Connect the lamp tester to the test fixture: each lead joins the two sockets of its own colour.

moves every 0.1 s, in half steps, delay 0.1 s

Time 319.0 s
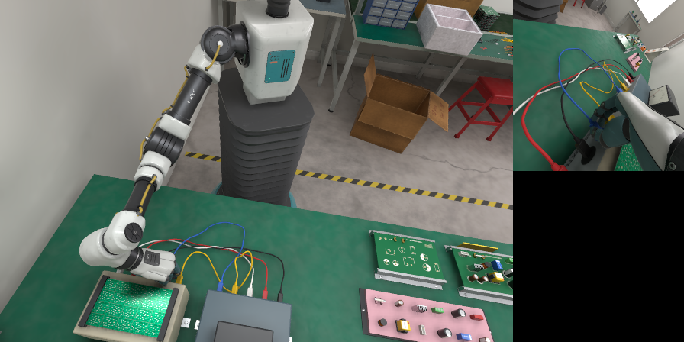C552 R447699310496599486599505513008t517537624i525560627m506559626r490543556l478542551e441649388

Rt501507498i498494498m500495498
Rt501504499i499497499m500497499
Rt500502500i500499500m500499500l500500501
Rt500499500i500502500m500502500
Rt500497500i500504500m500504500
Rt500493499i500508499m500508499r500499502l501500501
Rt500490500i499509499m500509499r500497503l500500501
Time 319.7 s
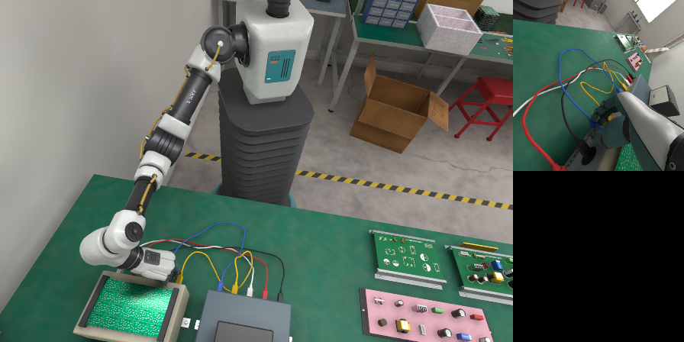C552 R446699311496599486599505513016t516533624i525564626m506563626r490542556l478542552e441649388

Rt499492500i499505499m500506499r500498506l501498504
Rr500499504l501497504
Ri500499500r500500503l501498505
Rr500500502l500499504
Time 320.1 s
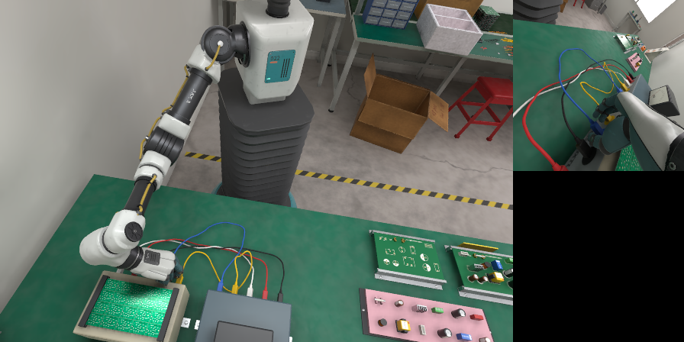C552 R446699311496599486599505513029t515525624i524569625m506569625r490540562l479539556e441649388

Ri500499500r500500502l500501503
Rr500500502l500500502
R501490504r500500502
R503480508m501500500r500500502
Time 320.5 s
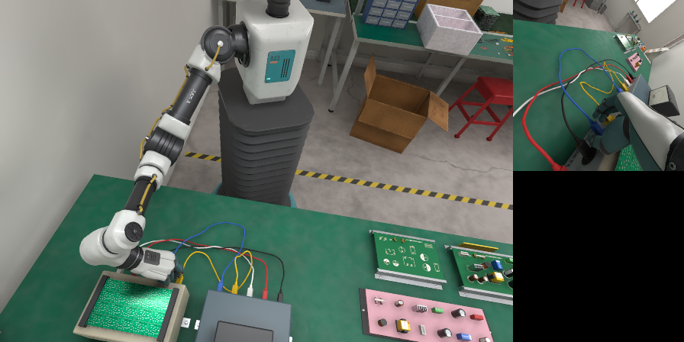C552 R447698311497599486599505513029t515525624i524569625m506569625r490540564l478539559e441649388

R503470516498504501500r500500502
R509464531496510501500m500499500
R512468547495518504500
R522478562493528505500
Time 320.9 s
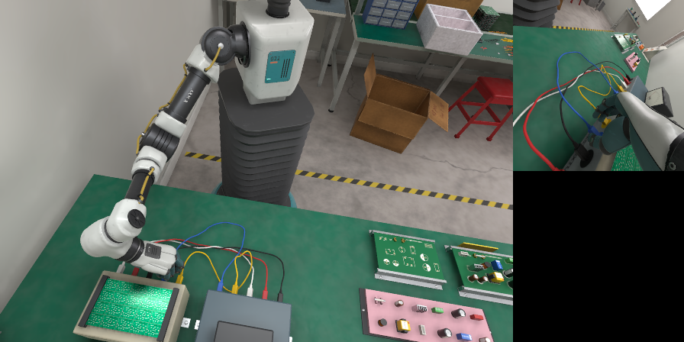C552 R448693315494599484599507507028t515525624i524569625m506568625r490540566l478539559e433651396

R527490571493534505500
R533496575493536505500
R533498575491538505500
R533498575491538505500
